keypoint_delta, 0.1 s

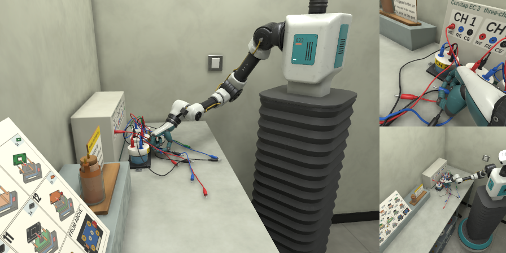R -124 490 1068, 4 91 -41, -94 -10 -31, 0, tips 19 36 107, 18 56 109, 7 45 63, -10 42 56, -22 42 50. Base. Camera 512, 0 33 95, 100 0 0

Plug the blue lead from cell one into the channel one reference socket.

R496452500506497495505500498t501515491i504483490m500500499r500500500l500501499 B500500500
